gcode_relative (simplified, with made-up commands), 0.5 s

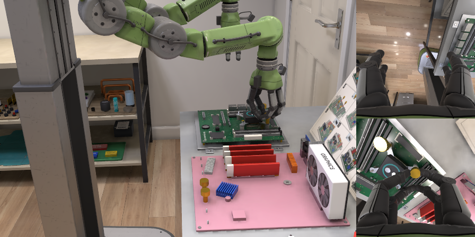R 527 4 66, 0 0 -100, 74 -67 0, 16, tips 18 -16 146, 18 16 146, -18 6 142, -18 -6 142. L 435 356 169, 0 0 -100, 13 -99 0, 126, tips 18 74 147, 18 -74 147, -18 -74 147, -18 74 147. Base. Camera 368 -1186 588, -8 91 -41, 100 7 -4

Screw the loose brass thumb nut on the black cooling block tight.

T1 G91 G1 X-3.9 Y17.4 Z-0.4 A1.7 B0.4 C-61.2 S1.8
T1 M100 (thumb) -0.3 -7.0 2.9
T1 M100 (index) 0.0 9.4 4.4
T1 M100 (middle) 0.0 8.7 4.0
T1 M100 (ring) 0.0 -9.0 4.1
